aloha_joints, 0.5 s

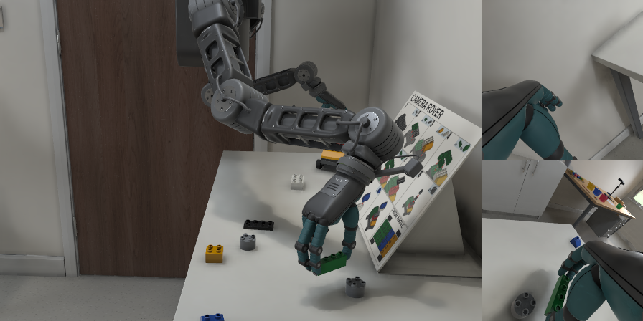R joints 24 44 19 55 -9 -99 92, 368 -789 56, -1 0 -100, -70 -72 1, 60, tips 14 7 124, 24 82 126, 6 82 126, -10 42 59. L joints -27 11 -4 139 1 -74 11, 360 232 41, 1 0 -100, -100 0 -1, 96, tips 15 12 123, 21 -106 124, 4 -106 125, -13 -107 122. Torso joints 305. Base. Camera 359 -1556 449, -17 94 -29, 98 18 1
[-0.478, 0.190, -0.063, 2.426, 0.019, -1.288, 0.194, 1.00, 0.015, 0.012, 0.123, 0.021, -0.106, 0.124, 0.004, -0.106, 0.125, -0.013, -0.107, 0.122, 0.415, 0.768, 0.335, 0.952, -0.165, -1.733, 1.611, 0.62, 0.014, 0.007, 0.124, 0.024, 0.082, 0.126, 0.006, 0.082, 0.126, -0.010, 0.042, 0.059, 0.305, 0.000, 0.000, 0.000]

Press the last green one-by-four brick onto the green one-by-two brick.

[-0.478, 0.189, -0.063, 2.425, 0.019, -1.288, 0.194, 1.00, 0.015, 0.012, 0.123, 0.021, -0.106, 0.124, 0.004, -0.106, 0.125, -0.013, -0.107, 0.122, 0.564, 0.729, 0.346, 0.809, -0.258, -1.909, 1.900, 0.47, 0.015, 0.013, 0.125, 0.023, 0.079, 0.126, 0.006, 0.079, 0.125, -0.010, 0.042, 0.059, 0.305, 0.000, 0.000, 0.000]
